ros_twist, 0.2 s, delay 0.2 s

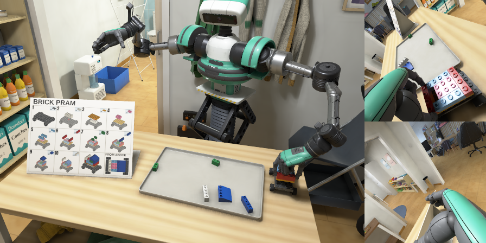R 568 -210 436, 65 68 -34, 71 -70 -3, 96, tips 15 -12 123, 21 106 124, 4 106 125, -13 107 122, -28 104 102. L 378 551 78, -2 0 -100, -49 87 1, 39, tips 14 -10 124, 15 -82 125, 7 -45 62, -11 -43 56, -22 -42 51. Camera 1230 801 732, -65 -58 -48, -67 74 2

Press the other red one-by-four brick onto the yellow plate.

right_twist: {linear: {x: 0.000, y: 0.000, z: 0.000}, angular: {x: 0.00, y: 0.00, z: 0.00}}
right_gripper: {position: 0.096}
right_thumb: {thumb_x: 0.000, thumb_y: 0.000, thumb_z: 0.000}
right_index: {index_x: 0.000, index_y: 0.000, index_z: 0.000}
right_middle: {middle_x: 0.000, middle_y: 0.000, middle_z: 0.000}
right_ring: {ring_x: 0.000, ring_y: 0.000, ring_z: 0.000}
right_little: {little_x: 0.000, little_y: 0.000, little_z: 0.000}
left_twist: {linear: {x: 0.001, y: -0.001, z: 0.006}, angular: {x: 0.00, y: 0.00, z: 0.00}}
left_gripper: {position: 0.024}
left_thumb: {thumb_x: -0.011, thumb_y: 0.089, thumb_z: 0.022}
left_index: {index_x: -0.011, index_y: -0.080, index_z: 0.022}
left_middle: {middle_x: 0.000, middle_y: 0.000, middle_z: 0.000}
left_ring: {ring_x: 0.000, ring_y: 0.000, ring_z: 0.000}
left_little: {little_x: 0.000, little_y: 0.000, little_z: 0.000}
